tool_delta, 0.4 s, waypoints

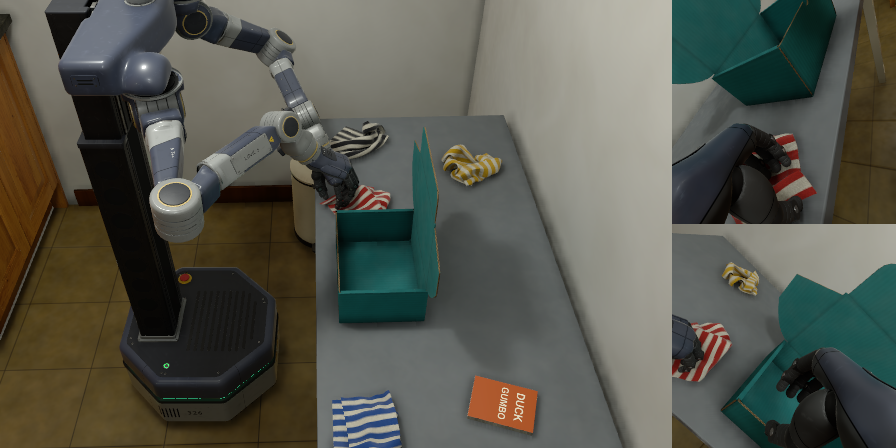R -11 1041 1205, 0 100 0, 98 0 20, 35, tips 15 22 124, 21 71 125, 4 71 125, -13 72 122, -27 74 110. L -16 1229 1382, 2 100 -3, -69 3 72, 36, tips 15 -22 124, 21 -72 125, 4 -74 125, -13 -70 122, -28 -72 109. Base. Camera 2044, 0 69 72, 100 0 0

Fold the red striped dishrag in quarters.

R500500500500500500501t500500500i500500500m500500500r500500500l500500500 L499500503500500500479t501485497i500508499m500506499r500504500l500504500 B500500500
